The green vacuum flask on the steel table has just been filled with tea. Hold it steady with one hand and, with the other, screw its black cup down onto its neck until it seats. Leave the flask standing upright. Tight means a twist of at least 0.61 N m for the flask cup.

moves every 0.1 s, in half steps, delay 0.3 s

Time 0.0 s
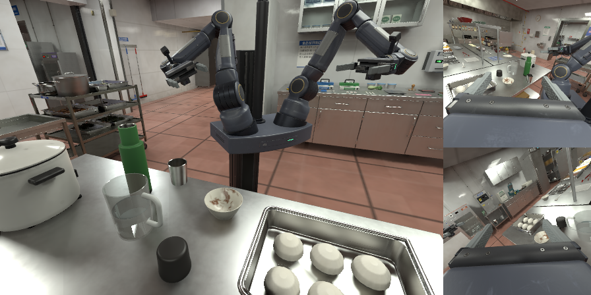C524 R470518445550507414419539456110e497470527 L603514436406507465465498594110e633465515

hold
R501506487502498504500
R501516466508494509500
R501526442514490518500
R500534425517488523500
R502540413519486527500
R500542409520486529500
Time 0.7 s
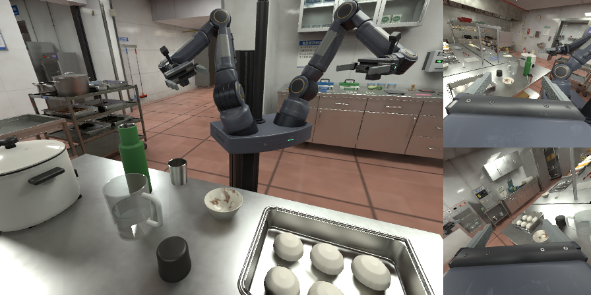C524 R470520440552513416418537455110e494469525 L603514436406507465465498594110e633465515

R499542411520486529500
R499542411520486529500
R499542411520486529500
R499540414519486527500
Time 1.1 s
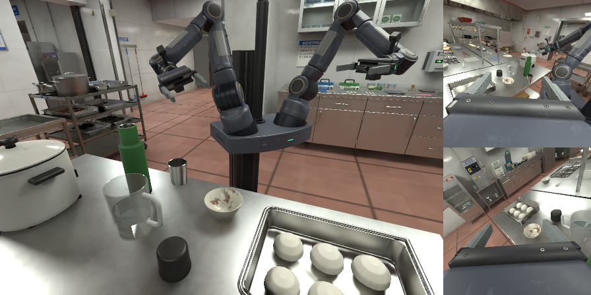C524 R470528422556535425417527451110e485464512 L603514435406507465465498594110e633465515

R498540415519486527500
R498540412520486529500
R496538414520486529500
R496538414519486527500
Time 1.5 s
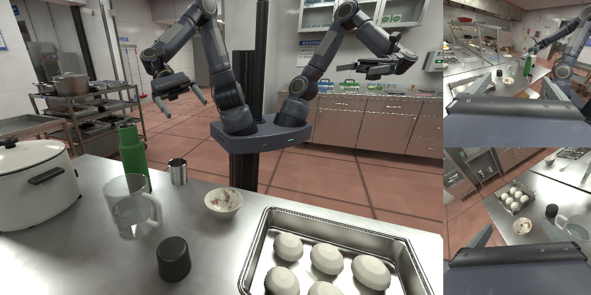C524 R470538402554557438419517444110e478461493 L603514435406507465465498594110e633465515

R496538414519486527500
R496540414520486529500
R495540418519486527500
R495542418519486527500
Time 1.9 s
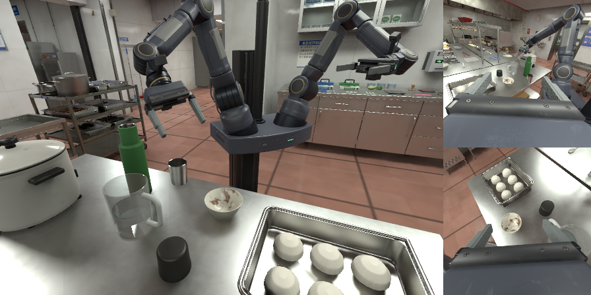C524 R470546383547575454423510437110e475462472 L603514435406507465465498594110e633465515

R494544417520486529500
R494546420519486527500
R494550422517484529500
R494554425517484529500
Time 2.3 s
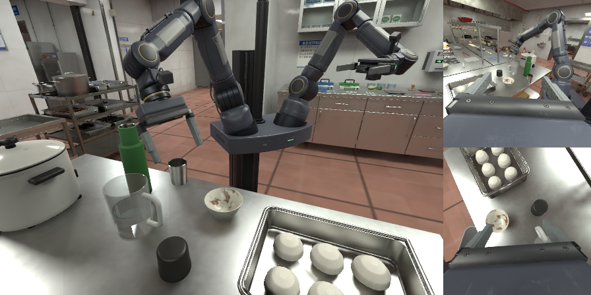C524 R469556365534589471429504430110e477467449 L603514435406507465465498594110e633465515

R494558428520486529500
R493564432520486529500
R494566447516488525500
R495564463511490518500
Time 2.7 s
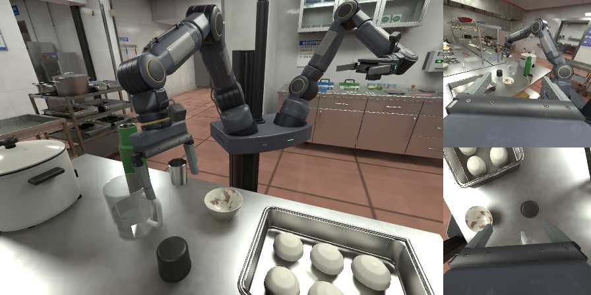C524 R468567348517598488437501422110e483480427 L603514435406507465465498594110e633465515

R496556478506494511500
R498544490
R500528497499500501500
hold
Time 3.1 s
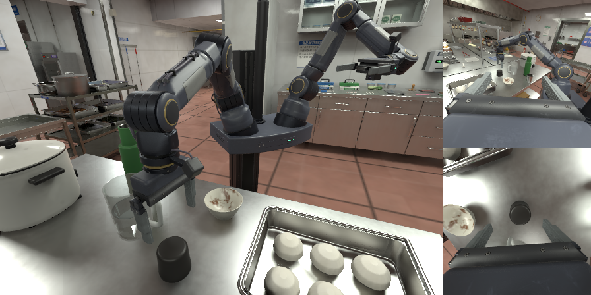C524 R467582337501600500444501417110e489499410 L603514435406507465465498594110e633465515

R500500503 L500498503
hold
hold
hold
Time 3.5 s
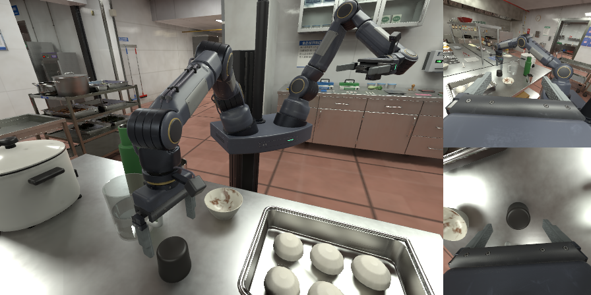C524 R466587336500600500444500417110e490504407 L603514435406507465465498594110e633465515

hold
hold
R500496503
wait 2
R500502503500500500486
R500522503
R497544503
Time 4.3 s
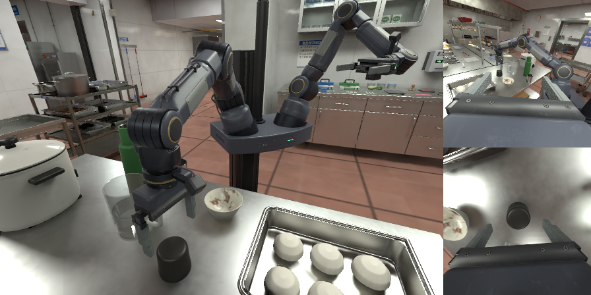C524 R466587336500600500444500417110e490503407 L603514435406507465465498594110e633465515

R496560502
R497564500
R497560500
R497550500
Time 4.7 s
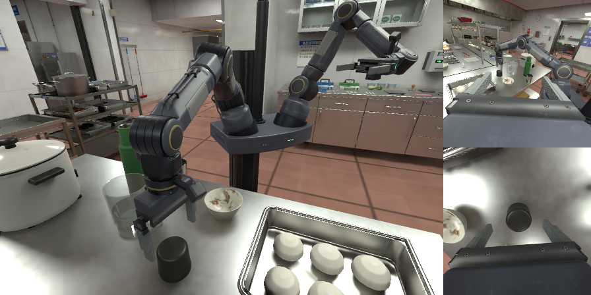C524 R466592336500600500444500417107e490506406 L603514435406507465465498594110e633465515

R499534501
R499522501
R500510503
hold
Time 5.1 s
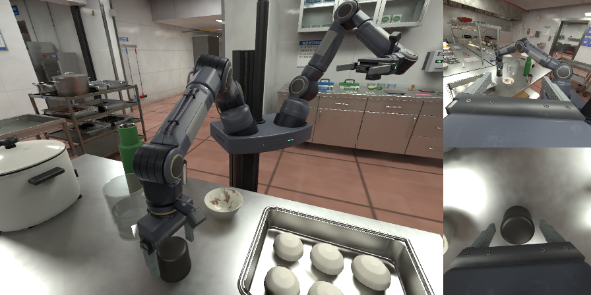C524 R465604336500600500444500417096e489513404 L603514435406507465465498594110e633465515

R501498501
hold
R500498503500500500460
R499498501500500500460
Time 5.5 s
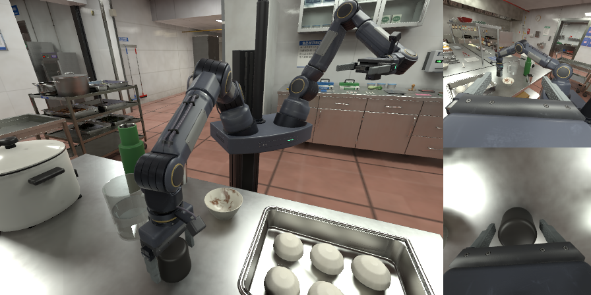C524 R465608336500600500444500417096e488515403 L603514435406507465465498594110e633465515

R499498501500500500460
hold
hold
R500496503499500501460
R500496503499500501460
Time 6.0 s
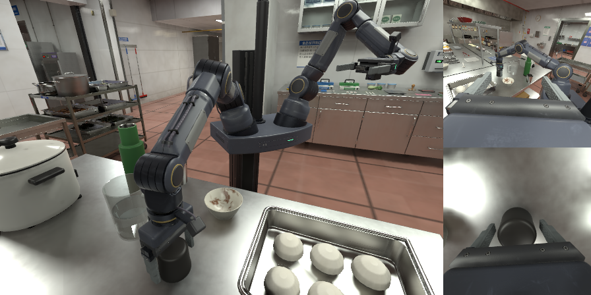C524 R465608336500600500444500417094e488515403 L603514435406507465465498594110e633465515

R501498501500500500490
R500494503500500500490 L497500503
R498472506500500500490 L477508501
R496442507 L450516499
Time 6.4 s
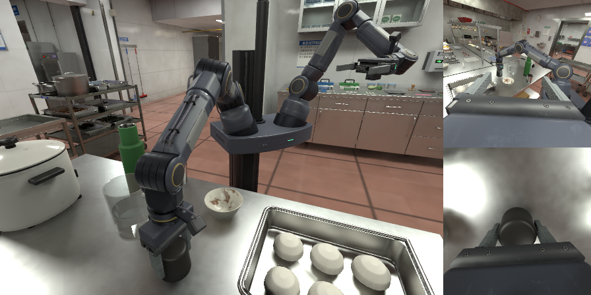C524 R465608336500600500444500417073e489514403 L603514435406507465465498594110e633465515

R494414513500496500500 L422526498500500497500
R493398517500490500500 L406534497
R490392520500478500500 L399538496
R486390525500468500500 L395538495501498499500
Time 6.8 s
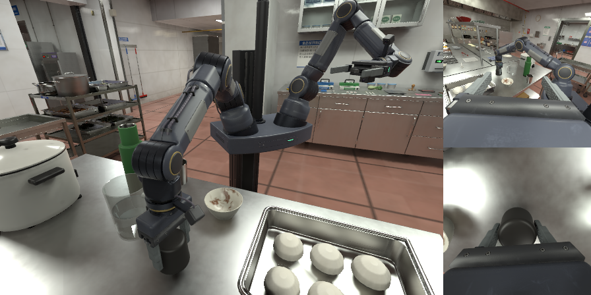C524 R465602337500600500444500417073e489511404 L597516435406507465465498594110e632465515

R481394534500462500500 L395538495
R477402541500460500500 L396538496500500497500
R472410550501462501500 L399538496500500497500
R464416559501462501500 L398536495
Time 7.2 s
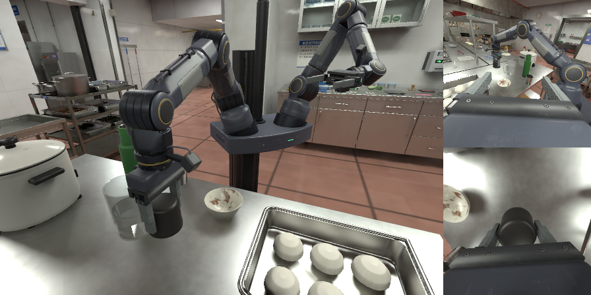C524 R462580340500600499457499410073e488497411 L576523433407508465465498594110e632465511

R459424568501462499500 L398536495500498497500
R452432575500462500500 L396538496
R451442579501462501500 L398536495500500497500
R448446582501460501500 L396536494
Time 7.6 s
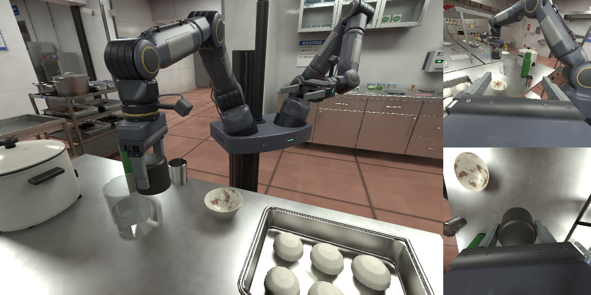C524 R455558352500600499489499401073e484484422 L551533431407510465465498594110e632467498

R446456585500460500500 L396536494500498497500
R443462588500462500500 L398538495
R442468590501462501500 L396538494
R442476590501462501500 L396538494501500499500
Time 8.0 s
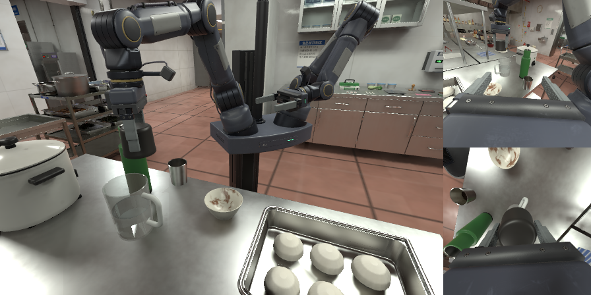C524 R444546369500600500518500402073e479474437 L529541429407512465465499594110e626472479

R451488574501468501500 L399534493
R461496559500474500500 L396536494499498499500
R478500534500486500500 L395536492499498499500
R494498513 L398536492
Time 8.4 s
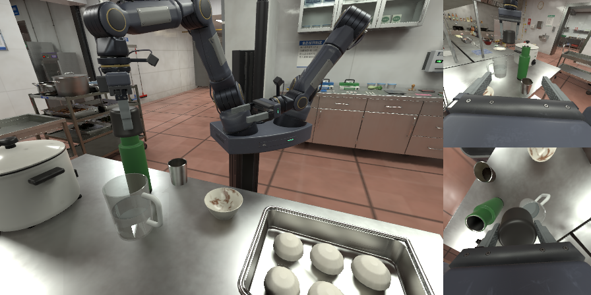C524 R433541385500600500542500409073e475468450 L509548428407513465465499594110e609479463

L397538489500498497500
L400536489
L399536488
L399536488
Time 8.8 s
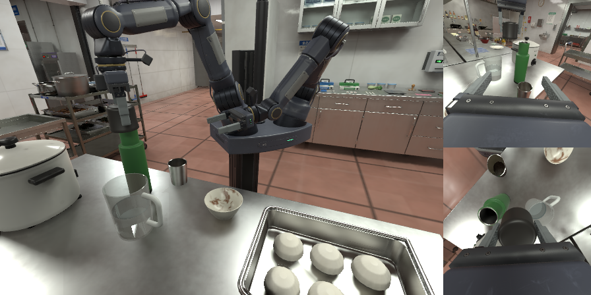C524 R427541393500600500552500415073e474467454 L484558426407515465464499593110e588486455

L400536483501498499500
L400536483
L410532481499500499500
L421528481499500499500
